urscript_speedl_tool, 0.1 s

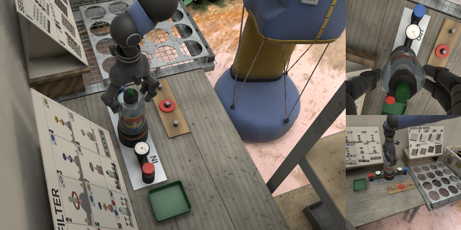R -69 780 580, 0 100 0, 82 0 57, 75, tips 0 -51 176, 15 46 178, -15 47 178. Base. Camera 981, 6 82 56, 100 -7 0

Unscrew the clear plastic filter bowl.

speedl(in_tool([-0.001, -0.005, 0.000, -0.01, -0.02, -1.77]), a=5)
rq_move(154)
set_thumb([0.000, 0.000, 0.000])
set_index([0.000, 0.000, 0.000])
set_middle([0.000, 0.000, 0.000])
set_base([0.000, 0.000, 0.00])
